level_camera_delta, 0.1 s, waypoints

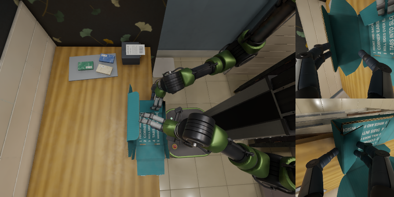R 81 757 243, -24 89 -38, 11 -36 -93, 39, tips 0 -23 145, 12 37 148, -12 30 148. L 45 587 104, -73 61 30, 57 79 -23, 68, tips 0 44 146, 12 -42 147, -12 -40 147. Base. Camera 1675, 6 94 33, 100 -7 0

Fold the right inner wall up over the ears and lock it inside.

R500503500500500500485t500510497i500487498m500491498 L497495495503507502499t500500500i500501500m500503500 B500499500
